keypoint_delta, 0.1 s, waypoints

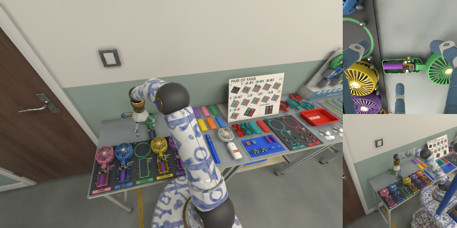R -177 649 500, -4 100 -3, 31 4 95, 106, tips 0 -61 147, 53 30 147, -53 31 147. Base. Camera 729, 0 73 69, 100 0 0

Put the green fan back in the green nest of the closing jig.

R506500550541504503469496507t500500500i500500500m500500500 B500500500
